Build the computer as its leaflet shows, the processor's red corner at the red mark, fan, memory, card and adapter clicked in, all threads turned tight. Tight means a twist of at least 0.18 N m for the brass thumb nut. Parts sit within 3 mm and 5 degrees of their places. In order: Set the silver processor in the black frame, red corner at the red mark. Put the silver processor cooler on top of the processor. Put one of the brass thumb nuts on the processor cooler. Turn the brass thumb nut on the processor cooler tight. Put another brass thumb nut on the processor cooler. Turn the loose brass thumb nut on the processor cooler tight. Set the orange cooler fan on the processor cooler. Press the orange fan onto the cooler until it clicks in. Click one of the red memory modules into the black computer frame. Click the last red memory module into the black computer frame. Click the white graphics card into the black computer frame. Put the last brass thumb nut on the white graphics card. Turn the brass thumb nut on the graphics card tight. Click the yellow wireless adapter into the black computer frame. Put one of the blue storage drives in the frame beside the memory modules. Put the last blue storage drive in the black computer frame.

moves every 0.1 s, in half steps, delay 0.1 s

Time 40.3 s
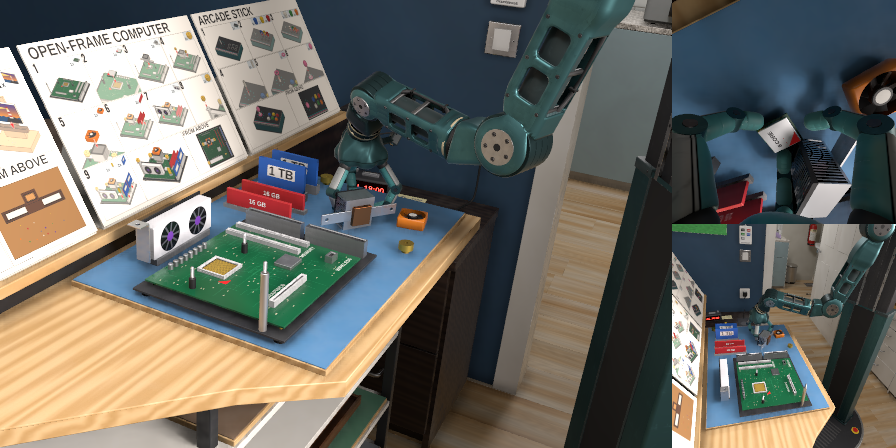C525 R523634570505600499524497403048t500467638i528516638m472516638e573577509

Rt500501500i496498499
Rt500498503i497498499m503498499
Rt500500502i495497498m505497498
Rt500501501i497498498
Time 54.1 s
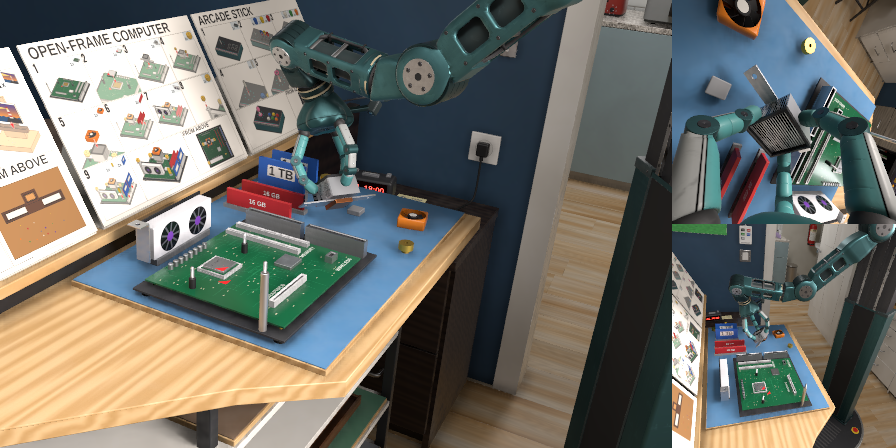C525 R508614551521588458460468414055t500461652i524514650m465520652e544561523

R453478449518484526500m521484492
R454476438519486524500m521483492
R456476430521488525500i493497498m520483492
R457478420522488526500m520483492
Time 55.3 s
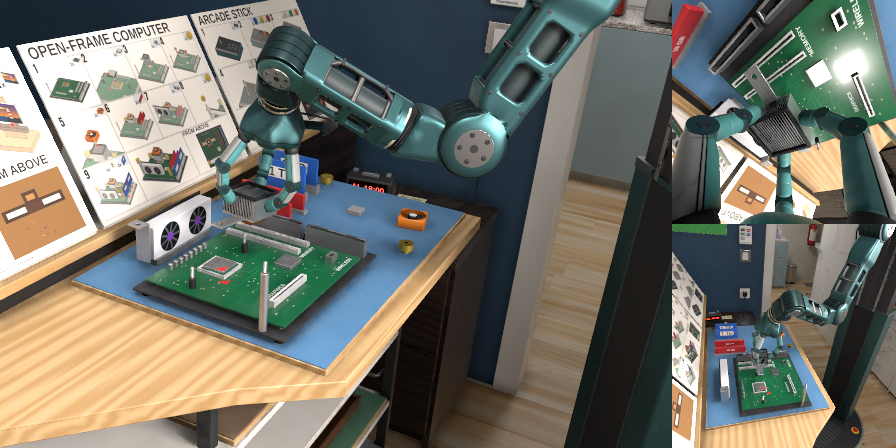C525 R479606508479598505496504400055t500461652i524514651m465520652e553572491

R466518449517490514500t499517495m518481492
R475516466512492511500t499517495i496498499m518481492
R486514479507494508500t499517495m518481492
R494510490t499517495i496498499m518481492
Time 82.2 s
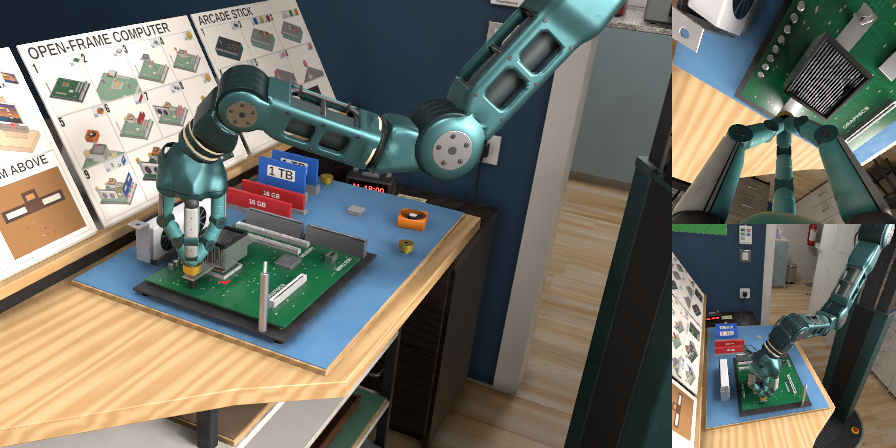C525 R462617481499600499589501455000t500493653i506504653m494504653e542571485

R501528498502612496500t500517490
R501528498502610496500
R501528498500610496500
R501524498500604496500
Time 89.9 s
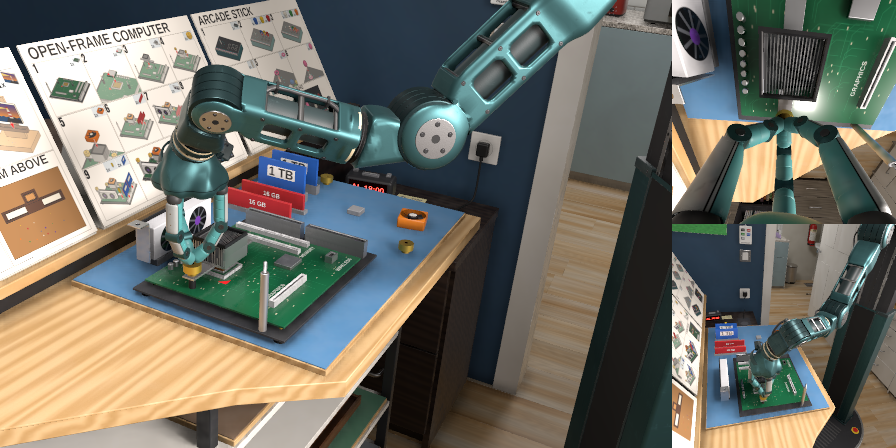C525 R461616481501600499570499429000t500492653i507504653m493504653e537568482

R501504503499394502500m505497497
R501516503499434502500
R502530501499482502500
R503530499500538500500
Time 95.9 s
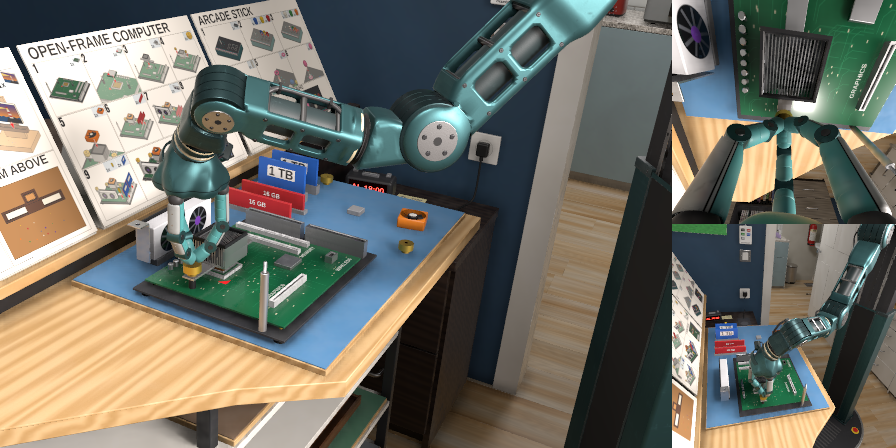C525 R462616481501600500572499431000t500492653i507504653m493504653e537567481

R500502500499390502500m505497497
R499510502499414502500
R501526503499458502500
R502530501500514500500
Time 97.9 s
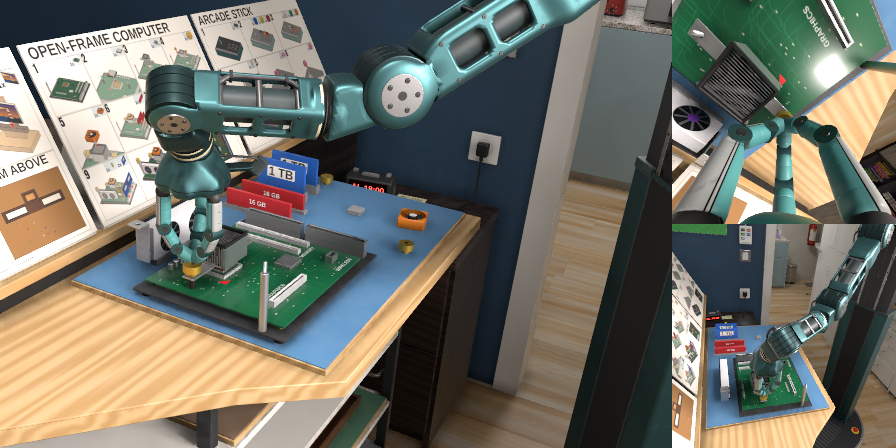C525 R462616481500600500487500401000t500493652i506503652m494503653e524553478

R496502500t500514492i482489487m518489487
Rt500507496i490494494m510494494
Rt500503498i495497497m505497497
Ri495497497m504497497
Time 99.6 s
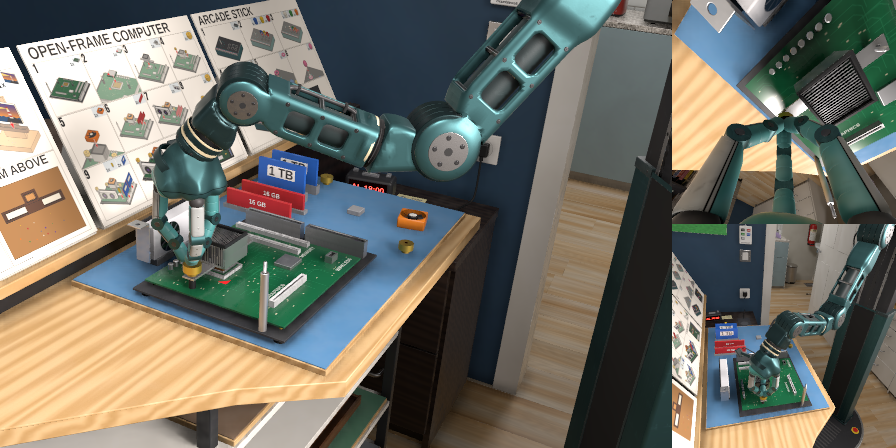C525 R461617481499600500600501492000t500492653i507504652m493504652e543572487

R503528499499580497500t500506497i493496496m507496496
R503528499500604496500t500509496i490494495m510494495
R501528498500610496500t500510495i488493494m512493494
R501528498500610496500t500511495i487493493m513493493
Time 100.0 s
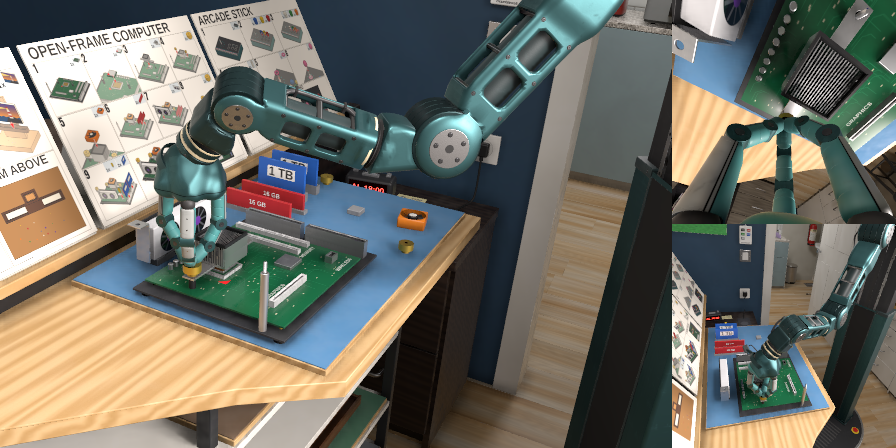C525 R461617481499600499586500448000t500492653i506504652m494504652e540570484

R501528498499612497500t500512494i486492492m514492492
R500528496502610496500i485491491m515491491
R498526495502606496500t500514493i484491491m516491491
R497512496502572496500t500515492i483490490m517490490
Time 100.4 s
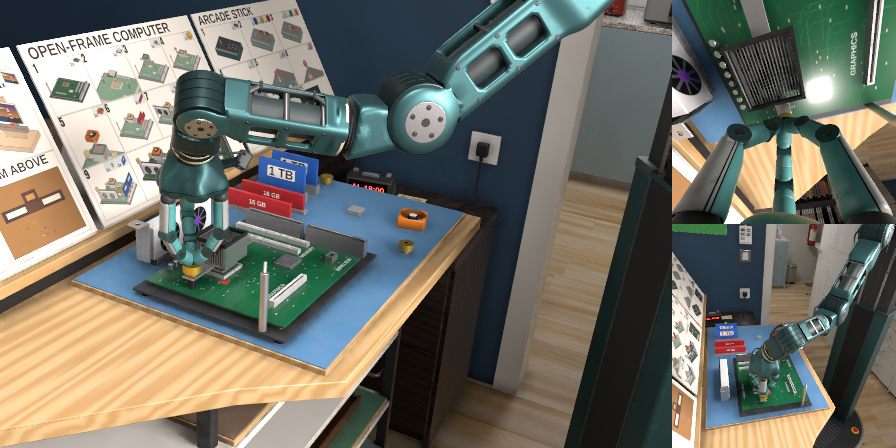C525 R461617482499600499523499403000t500492653i506504652m494503652e529560479

R497496496501530498500t500516492i482489489m518490489
R497492496t500517491i481489488m519489488
Rt500518490i480488486m520489486
Ri479488485m521488485
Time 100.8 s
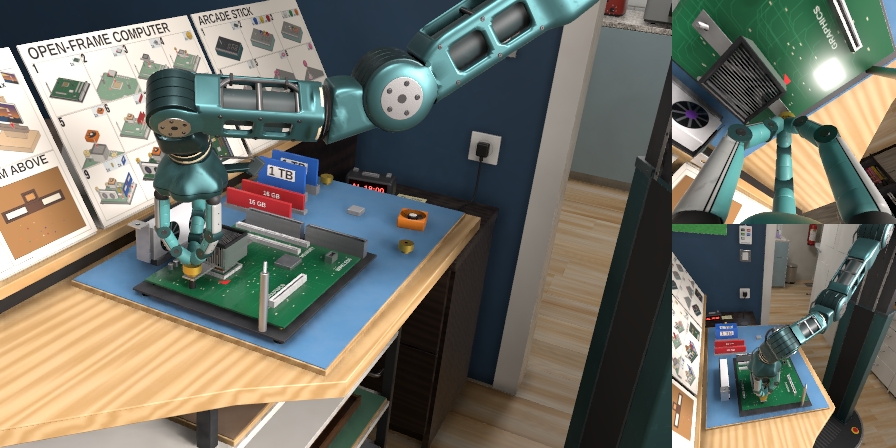C525 R461617481500600499492499400000t500493653i506503653m494503653e524554478

hold
Ri478487484m522488484
hold
hold
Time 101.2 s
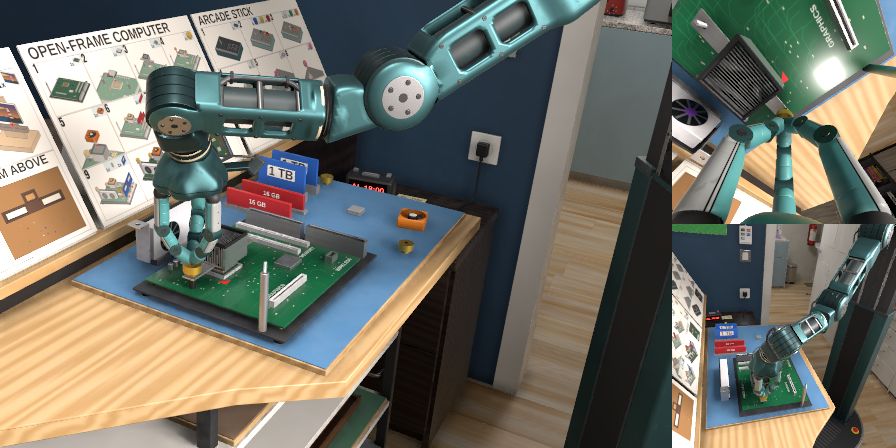C525 R461616481500600500492500400000t500493653i506503653m494503653e524553478

R502500501
Rt500515491i481489487m519489487
R502500501t500508495i489494493m511494493
Rt500503498i495497497m505497497
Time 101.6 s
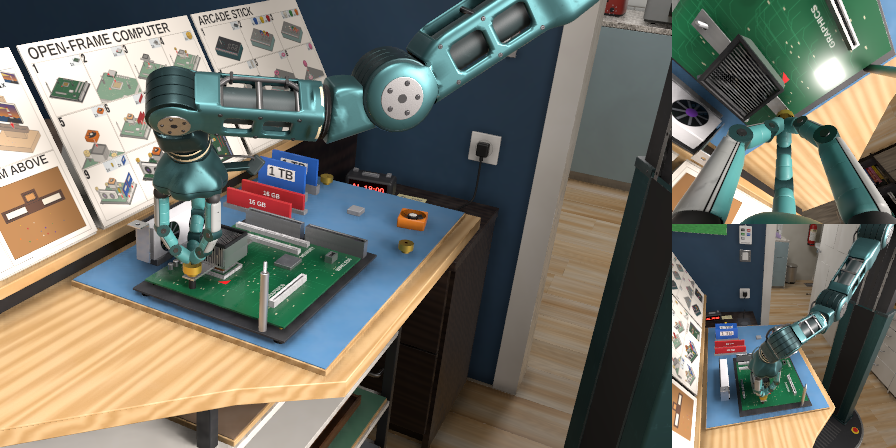C525 R461616481500600500492500400000t500493653i506503653m494503653e524554478

Ri496497497m504497497
R500500500500480500500
R500500500500440500500
R501502498500406500500
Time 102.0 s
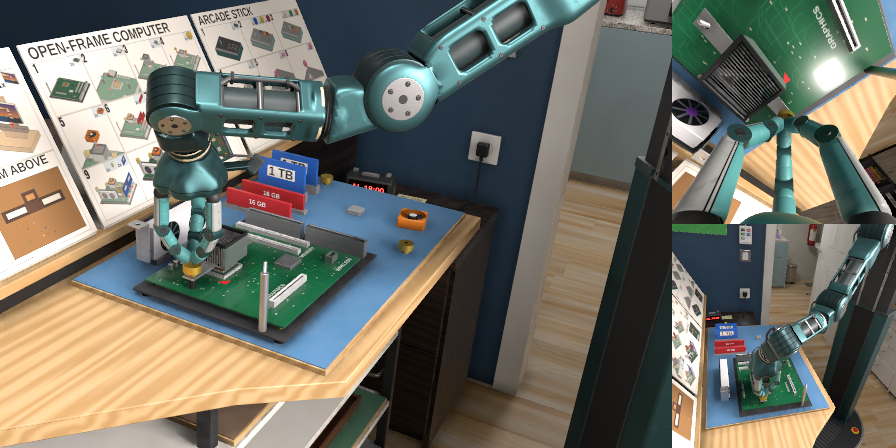C525 R461616481500600500497500400000t500492653i507504653m493504653e525555478

R502500501500394500500
R502500501500394500500
R501500503499392502500i495497497
R501502503499392502500
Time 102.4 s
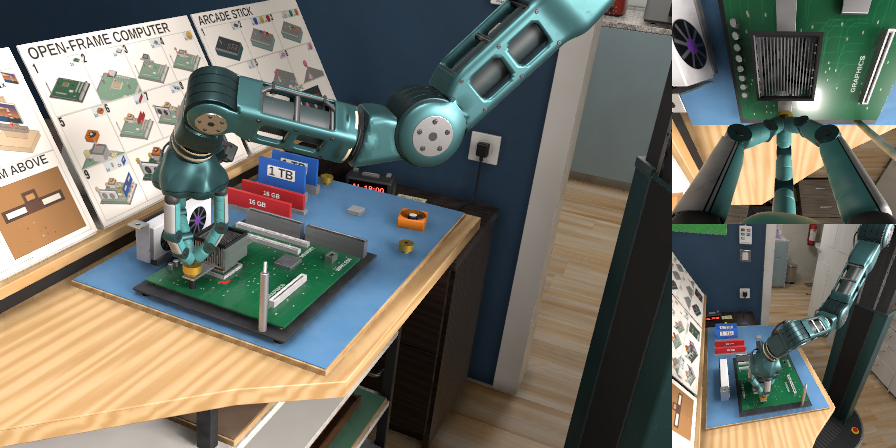C525 R461616481501600500572499430000t500492653i507504653m493504653e539569483

R502500501499394502500
R500508500500412500500
R499524502500454500500m504497497
R500530500500506500500
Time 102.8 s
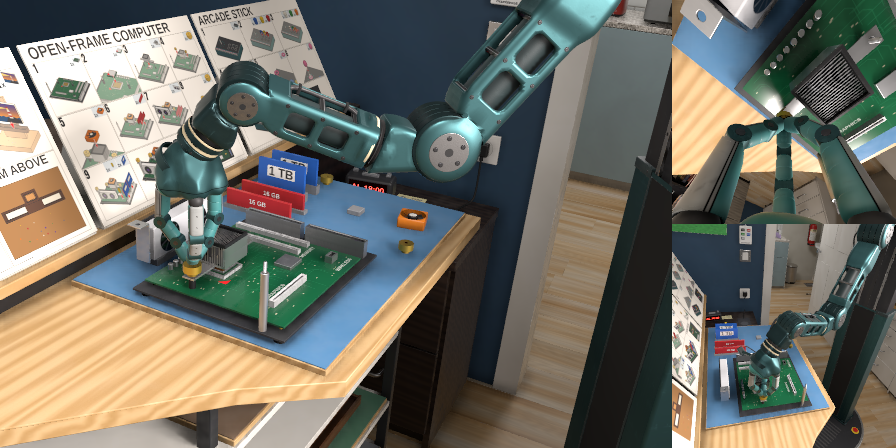C525 R461617481500600500600500491000t500493653i507504653m493504653e543572487

R502530501498556499500t500508495i489494493m511494493
R502530501499590497500t500514492i482489488m518489488
R501528498500604496500t500517490i479488485m521488485
R501528498500606496500i479488486m521488486
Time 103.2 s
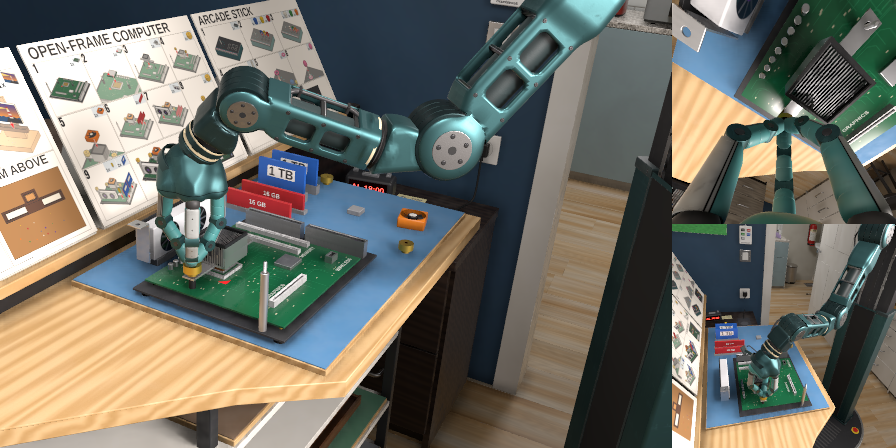C525 R461618481498600499587501450000t500493651i506504651m494503651e540570483

R501528498500606496500t500516491
R503528499500606496500
R502528496500604496500i479488486
R501520498502586496500t500517491m521488486
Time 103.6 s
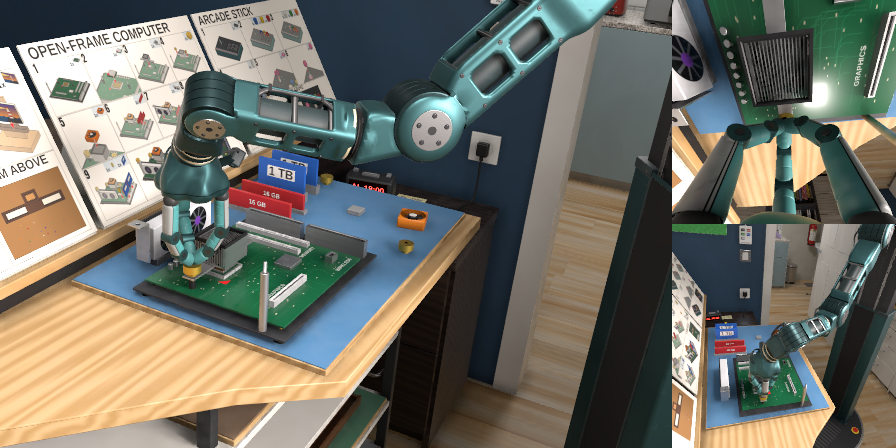C525 R461618482499600499538500407000t500494651i506503651m495503651e532563480

R499502497502548496500
R499494497i479488486
R499494497
Ri478488485
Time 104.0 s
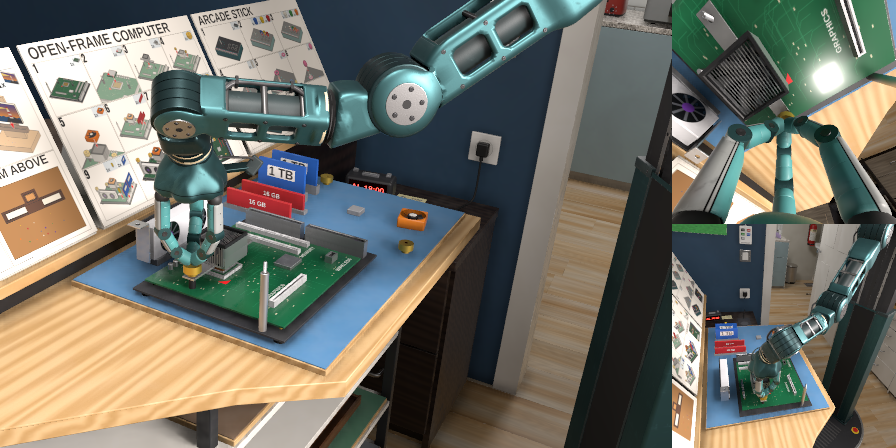C525 R461617481500600500500500400000t500493652i506503652m494503652e526556478

hold
hold
R499500502
hold
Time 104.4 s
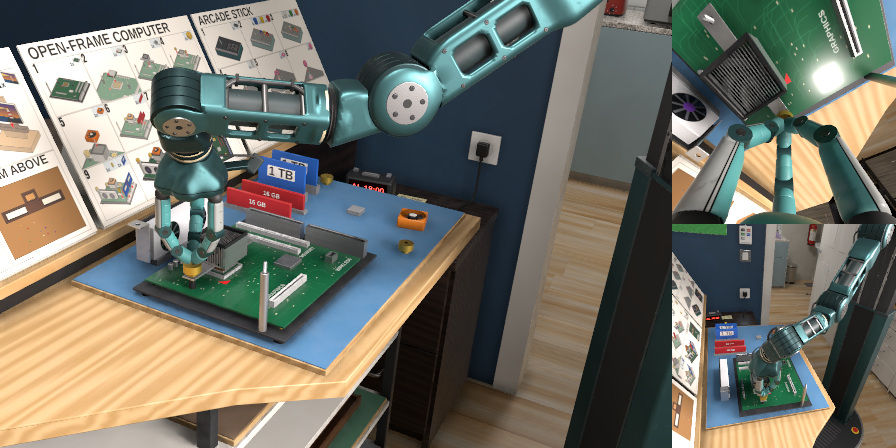C525 R462616481500600500500500400000t500493652i506503652m494503652e525555478

R498500499
Rt500512494i485491490m515491490
Rt500505497i493496496m507496496
Rt500503498i495497497m505497497
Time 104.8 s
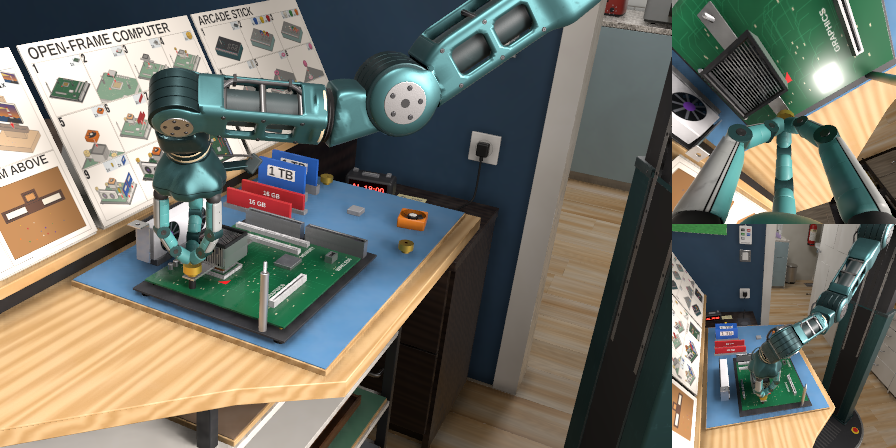C525 R461617481500600500499500400000t500493653i506503653m494503653e525555478

Ri495497497m505497497
R500500500500496500500i495497497m505497497
R500500500500462500500
R500502500498424499500
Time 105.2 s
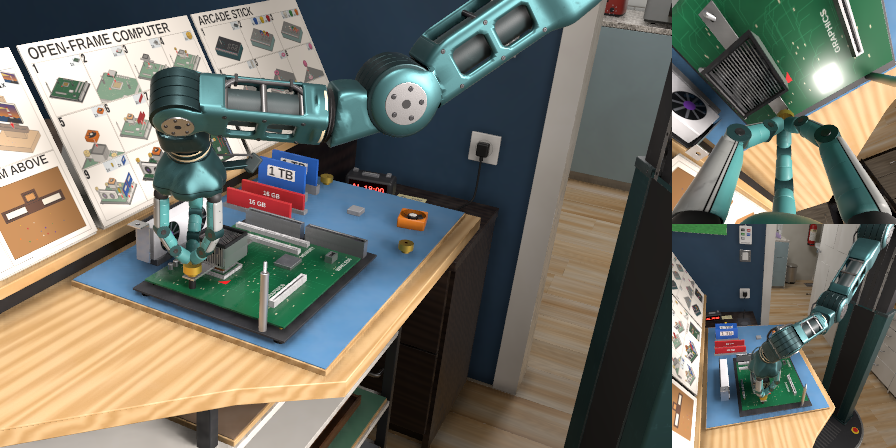C525 R461616481500600500503500400000t500492653i507504653m493504653e526555478

R502500501500402500500
R502500501499398502500i495497497m505497497
R502500501499398502500
R501500503499398502500
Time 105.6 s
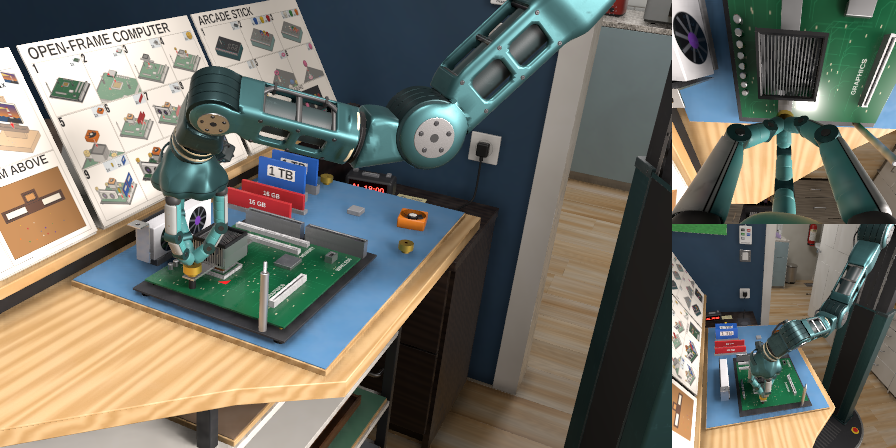C525 R461616481501600500574499433000t500492653i507504653m493504653e538568482

R499500502500398500500
R499502502500402500500
R500516500499436502500
R502532501499480502500
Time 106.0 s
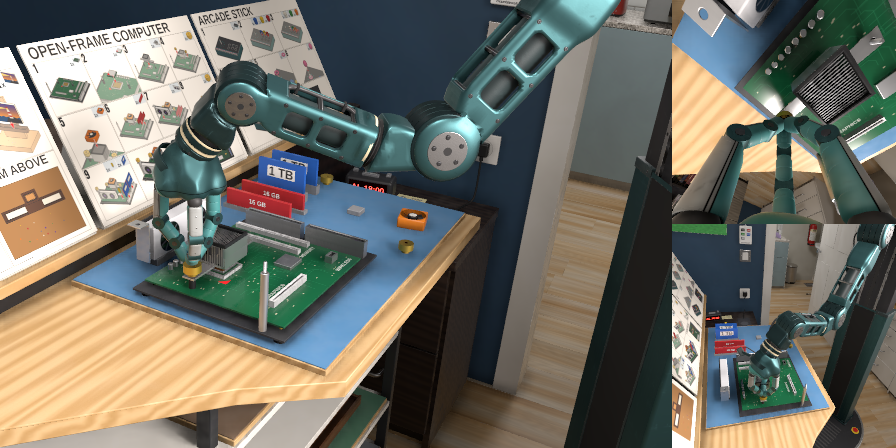C525 R461617481500600500599500488000t500492653i507504653m493504653e542572486

R502530501500534500500
R502530501500576496500t500509496i489494494m511494494
R503530499498598495500t500515492i482489488m518489488
R503530499500604496500t500517490i479488485m521488485
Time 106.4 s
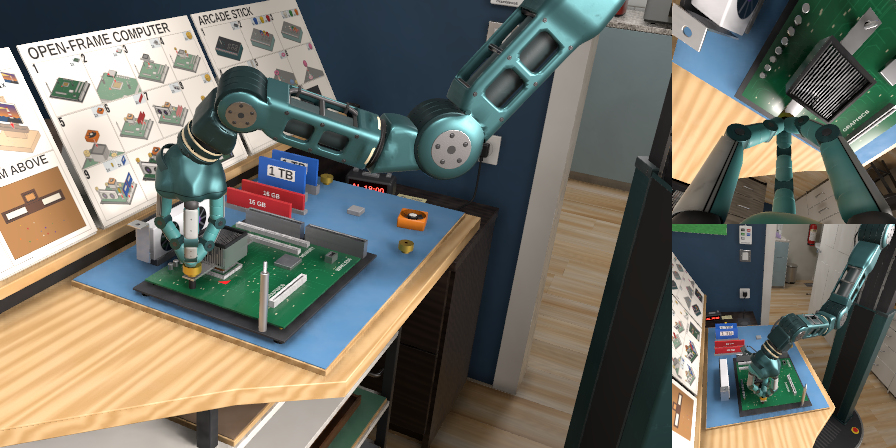C525 R461617481499600499591501459000t500493652i507504652m494504652e542571485

R503528499500606496500i479488485
R504528497500606496500i479488486m521488486
R504528497500606496500t500516491
R502526496500600496500
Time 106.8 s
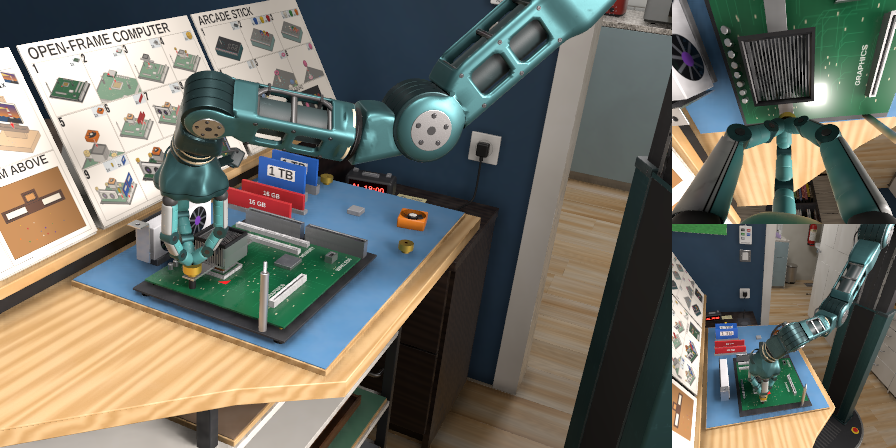C525 R461618482498600499538500407000t500494651i506503652m495503652e533564480

R502512496502568496500t500517491i478488486
R500496496
R500494496
R501494498501502498500
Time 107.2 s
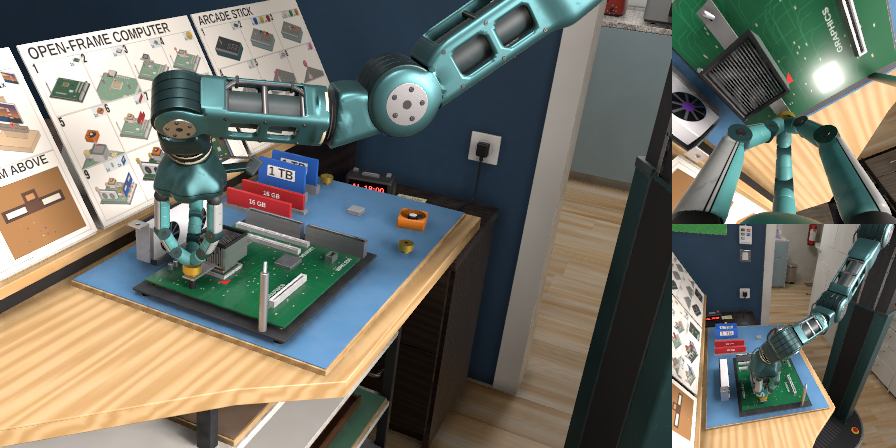C525 R461617481500600500500500400000t500493652i506503653m494503653e526556478

hold
R504496502
Rm522487484
hold
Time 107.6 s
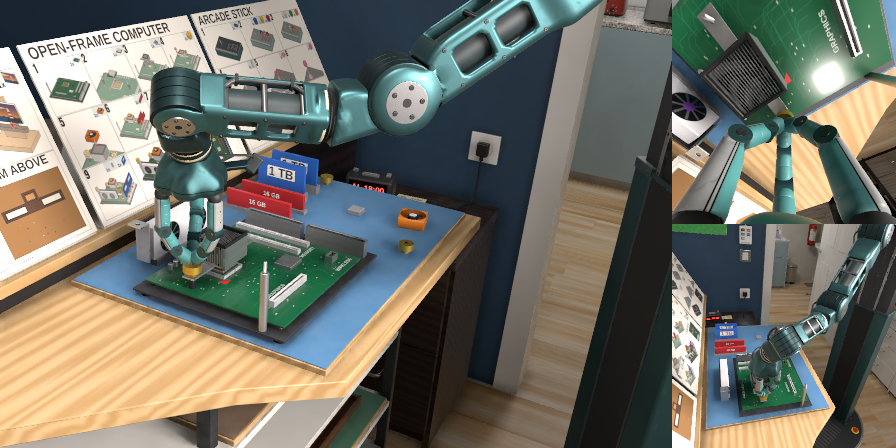C525 R462616481500600500500500400000t500493652i506503653m494503653e525555478

R498502499500482500500
R500500500498442499500t500515492i481489487m519489487
R502500501500410500500t500508495i489494493m511494493
R502500501499400502500t500503498i495497497m505497497
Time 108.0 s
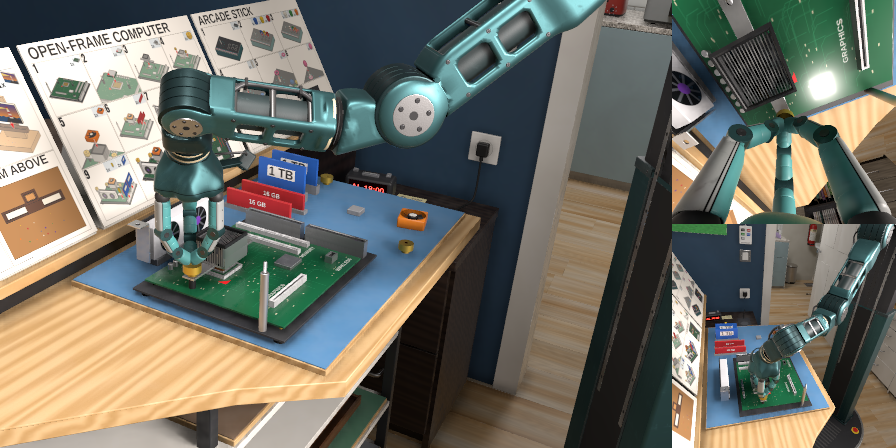C525 R461617481501600499527499404000t500493653i506503653m494503653e528559479

R502500501499398502500i496497497m505497497
R501500503499398502500m505497497
R499502502500398500500t500504498m505497497
R500502500500398500500
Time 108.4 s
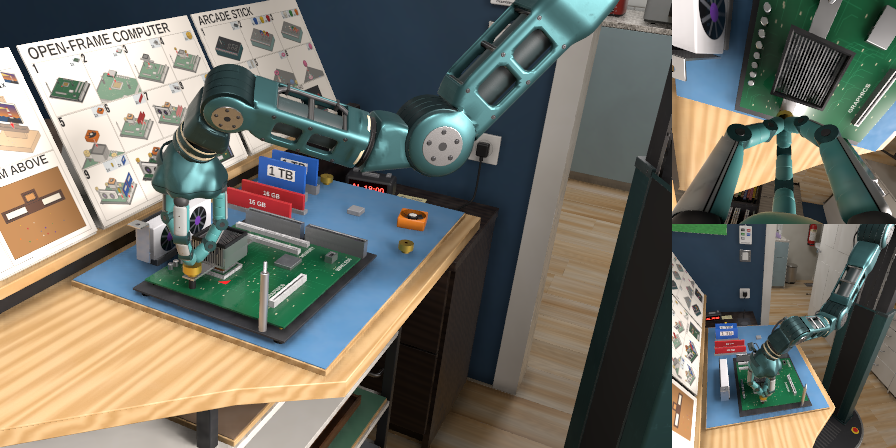C525 R461617481501600500590499456000t500492653i507504653m493504653e541571484

R500508500499418502500
R501522503499456502500
R502530501500506500500
R504530502501558498500t500509495i489494493m511494493
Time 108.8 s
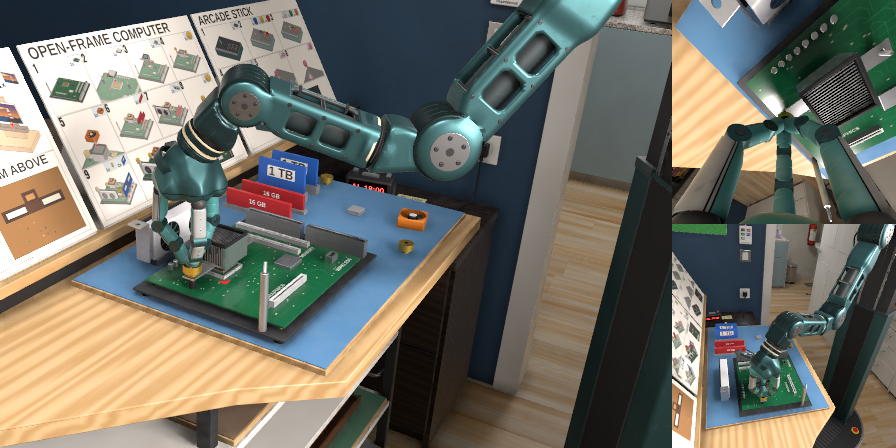C525 R461617481499600500600501492000t500492652i507504652m493504652e543572487

R502530501500592496500t500515492i482489488m519489488
R502530501500606496500t500517490i479488485m521488485
R503528499500610496500i479488486
R503528499500610496500m521488486
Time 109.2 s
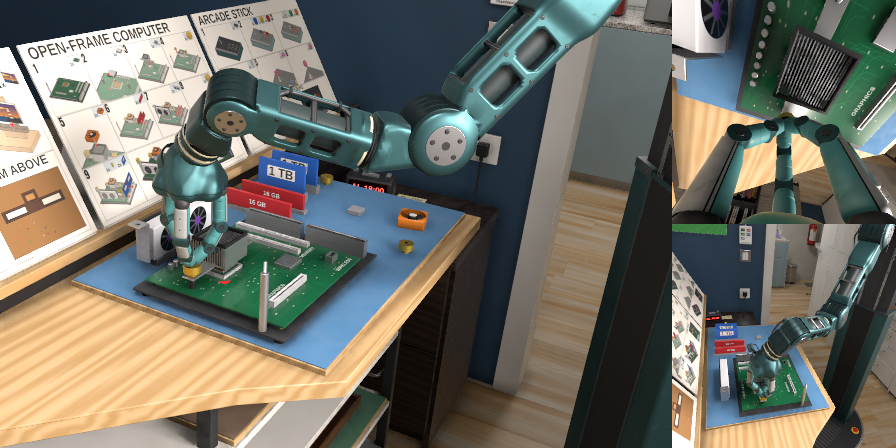C525 R461618481499600499568500427000t500493652i506503652m494503652e537567482

R502528496500608496500i479488486
R502528496500608496500t500517491i478488486
R502520496502588496500
R500504496502548496500
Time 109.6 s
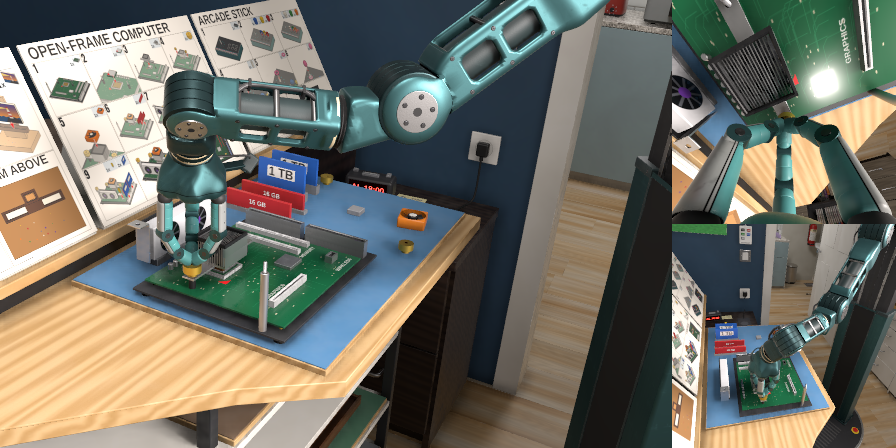C525 R461618482499600499508499400000t500493652i506503652m495503652e528558479

R499494497
R499494497
hold
hold
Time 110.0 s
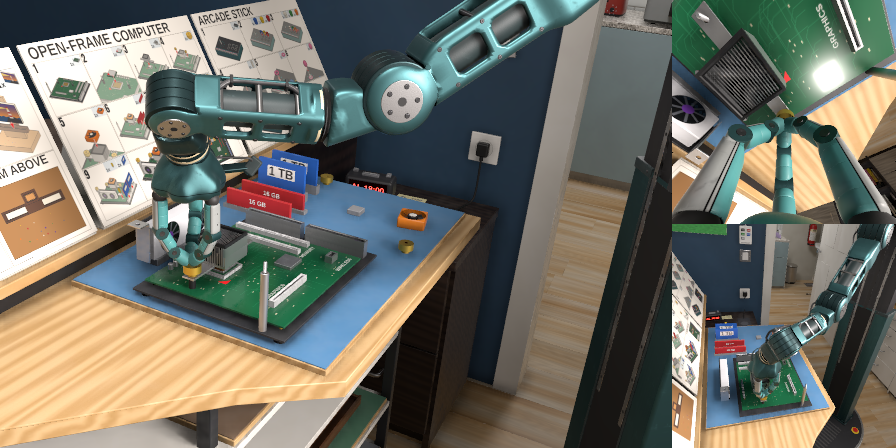C525 R461617481501600500496500400000t500493652i506503653m494503653e525554478

hold
hold
R497500501500458500500
R498500499500416500500
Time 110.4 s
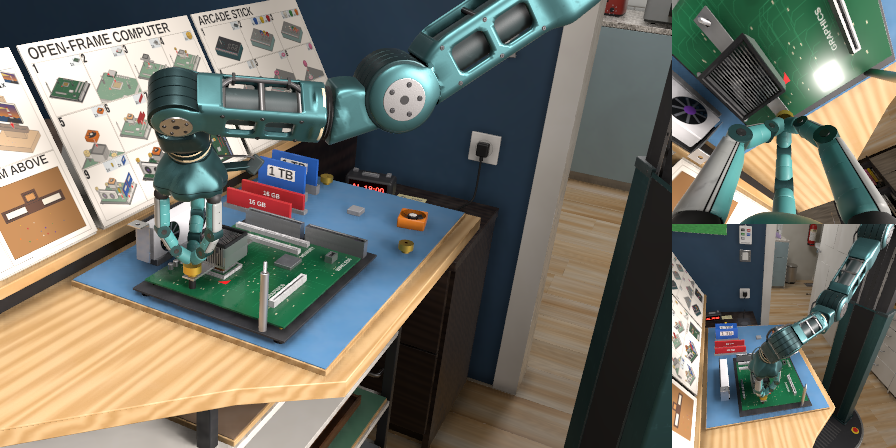C525 R461617481500600500499500400000t500493652i506503653m494503653e525554478

R504502500500396500500t500515492i481489487m519489487
R504500502499394502500t500507496i490494494m510494494
R503500504499396502500t500503498i495497497m505497497
R499500502500396500500i495497497m505497497
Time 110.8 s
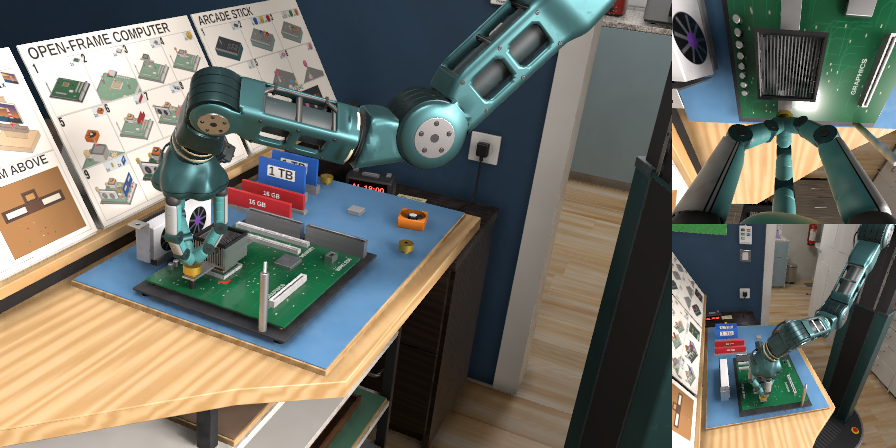C525 R462616481501600499574499433000t500492653i506504653m494504653e538568482

R500502500500394500500i495497497m505497497
R499504502499402502500i495497497m505497497
R501518503499438502500
R502530501499484502500t500504498
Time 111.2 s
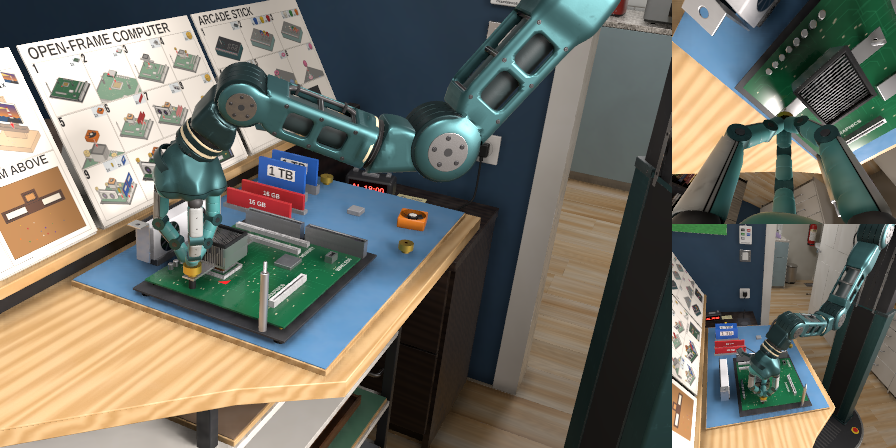C525 R461617481500600500600500491000t500492653i506504653m494504653e543572487

R503530499500538500500t500507496i492495495m508495495
R503530499500580496500t500513493i484491490m516491490
R503530499498600495500t500517490i479488485m522488485
R501530498500604496500i479488485
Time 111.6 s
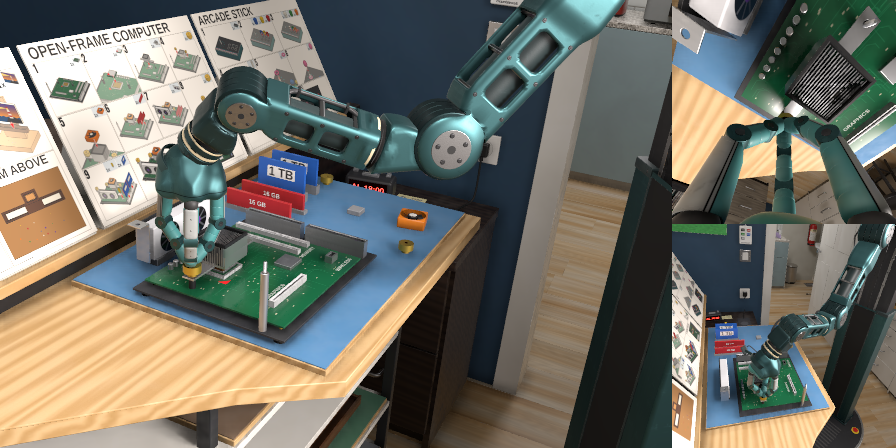C525 R461618481499600499590501457000t500493652i506504652m494503652e542571485

R501528498500604496500t500517491
R502528496500604496500i479488486
R500528496500604496500i478488486m521488486
R500526496502598496500
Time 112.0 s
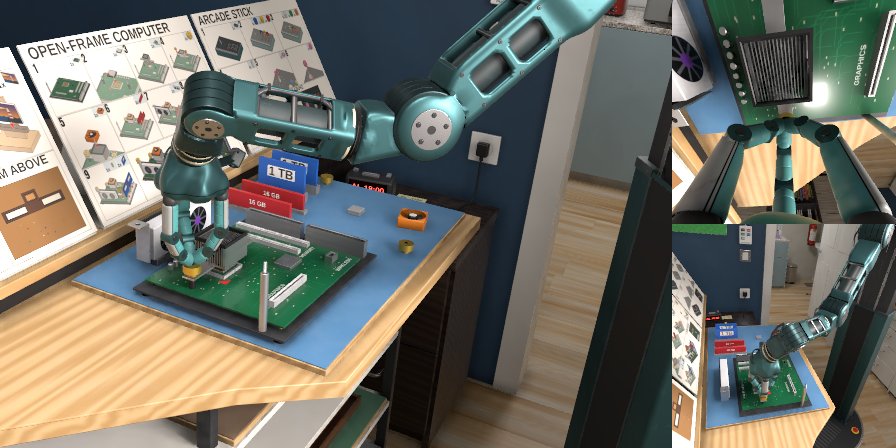C525 R461618482499600499529499404000t500494652i506503652m494503652e530561479

R502510496502564496500
R500496496
R500494496499506497500
hold
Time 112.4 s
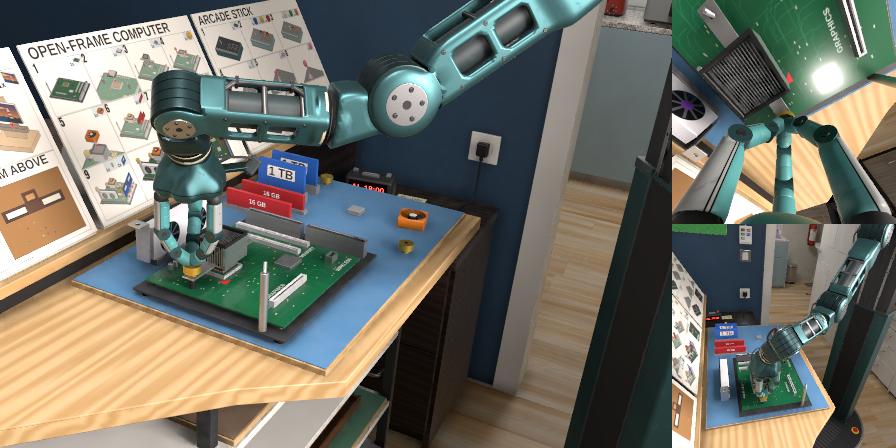C525 R461617481500600500502500400000t500493652i506503653m494503653e526556478

Rt500517490
hold
R501500503
hold
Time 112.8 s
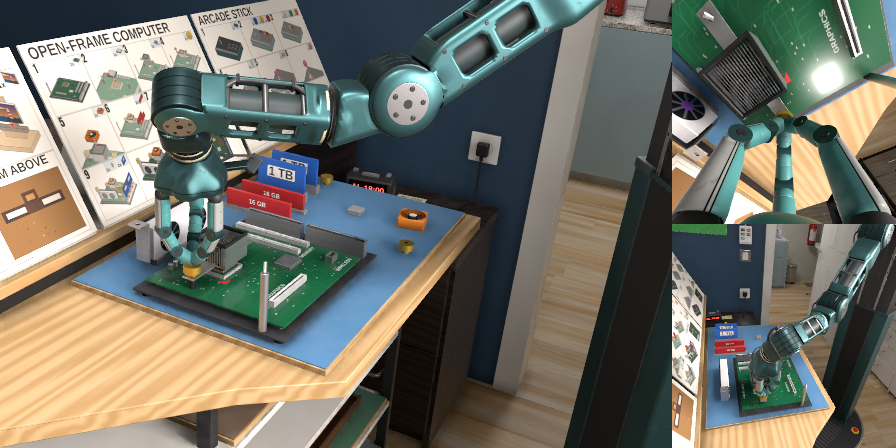C525 R462616481500600499501499400000t500493652i506503653m494503653e526555478

R497502501500478500500
R500500500500438500500t500515492i481489487m519489487
R503498499500410500500t500508496i490494494m510494494
R503498499500400500500t500503498i495497497m505497497
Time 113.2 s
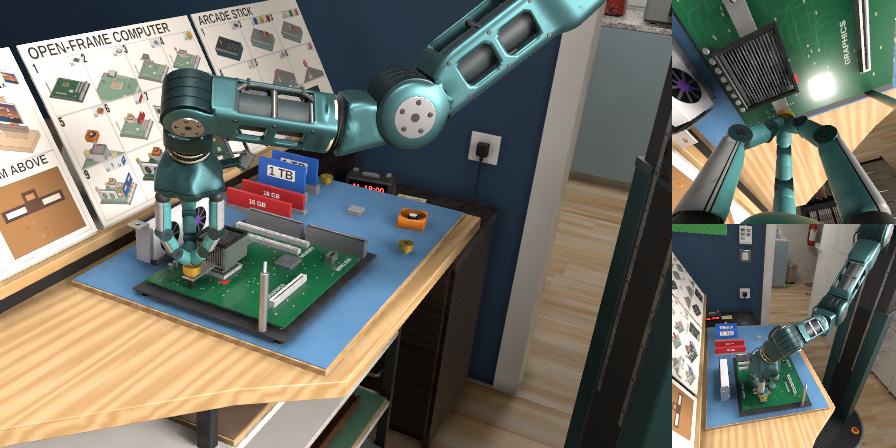C525 R461617481501600499538499408000t500493653i506503653m494503653e532562480

R501500503499398502500i495497497m505497497
R501502503499398502500i495497497m505497497
R499502502499400502500
R499500502499400502500i495497497m505497497
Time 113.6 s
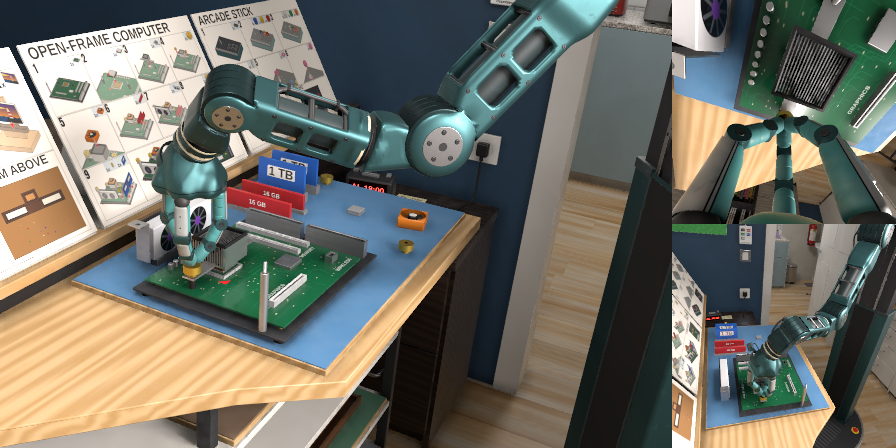C525 R461617481501600499586499450000t500492653i507504653m493504653e539569483

R502510501501420503500t500504498
R502526501501460503500
R502530501500514500500
R502530501499566497500t500507496i492495495m508495495
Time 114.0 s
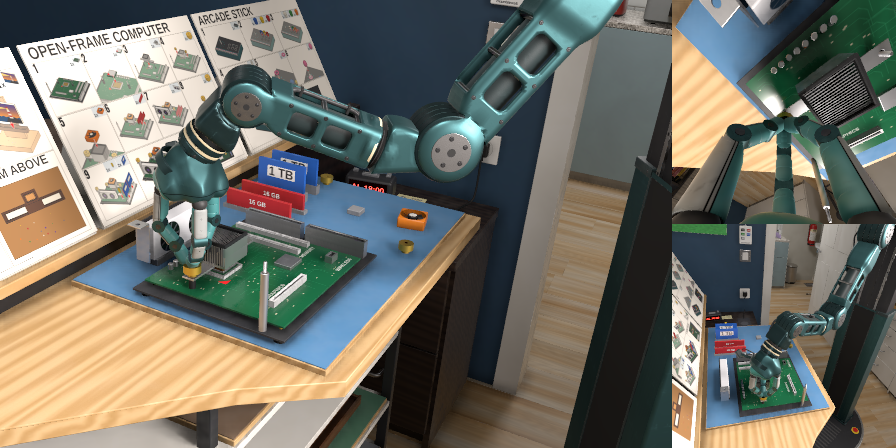C525 R461617481498600500599502487000t500492653i507504652m493504652e543572487

R500530500498598495500t500513493i484491490m516491490
R500530500500610496500t500517490i478488485m522488485
R501528498500614496500
R501528498500614496500t500517491
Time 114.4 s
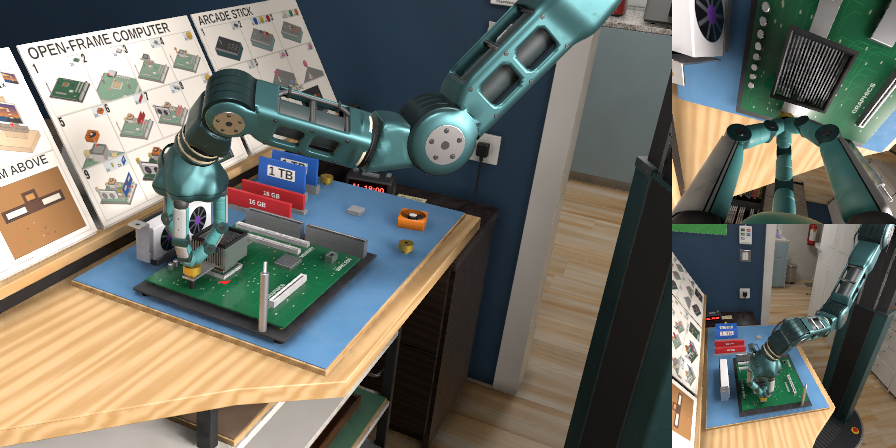C525 R461618481499600499564500423000t500493652i506503652m494503652e537567482

R501528498500612496500
R500528496502612496500m521488486
R500518496502588496500
R500502496500546496500
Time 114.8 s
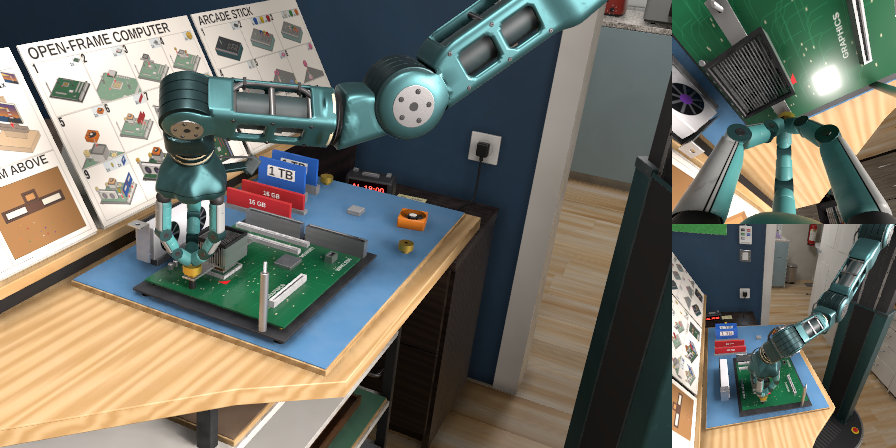C525 R461618482499600500501500400000t500493652i506503652m495503652e527557478

R500494496
R501494498
Ri478487485
hold
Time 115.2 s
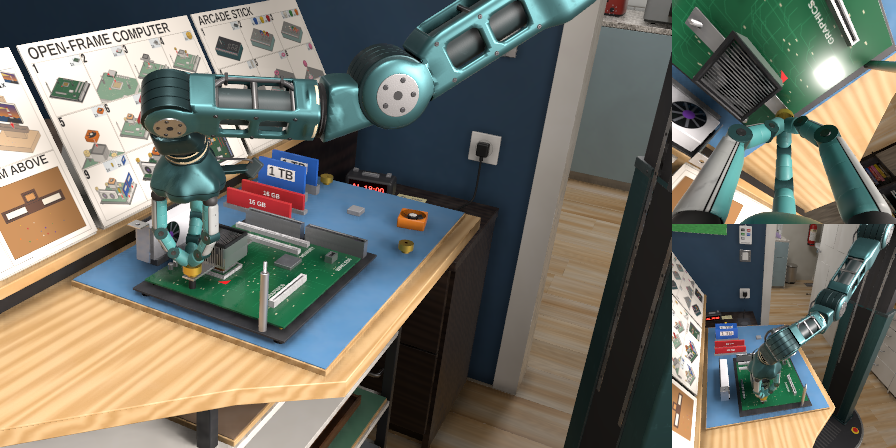C525 R461617481501600499490499401000t500493652i506503652m494503653e523553478

hold
hold
R498500499500456500500
R498500499500412500500
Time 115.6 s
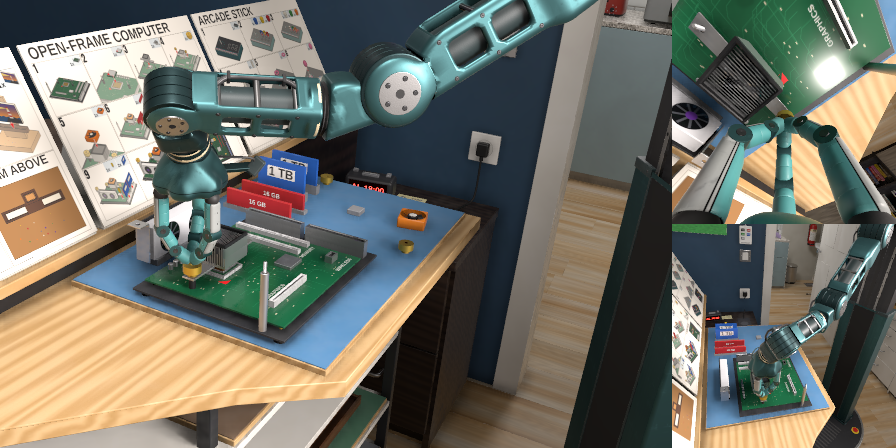C525 R461617481501600499492499400000t500493652i506503653m494503653e523552478

R504500500501392503500t500514492i482489487m518489487
R504500502499390502500t500508496i490494494m510494494
R504502502500390500500t500503498i495497497m505497497
R499502502499392502500i496497497m505497497
